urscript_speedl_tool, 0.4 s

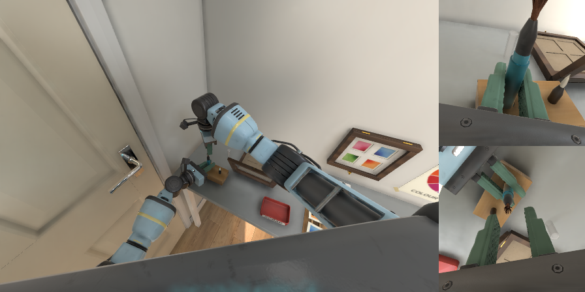R -46 457 440, 0 100 1, -28 -1 96, 30. L -41 563 443, 68 18 71, 72 -2 -69, 16. Base. Head -8 45. Camera 629, 0 71 71, 100 0 0

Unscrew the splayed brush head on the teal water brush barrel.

speedl(in_tool([0.008, -0.007, 0.003, 0.01, 0.03, 0.51]), a=5) # right
rq_move(185) # right
speedl(in_tool([0.000, 0.000, 0.000, 0.00, 0.00, 0.00]), a=5) # left
rq_move(236) # left
set_base([0.000, 0.000, 0.000])
set_head([0.00, 0.00])
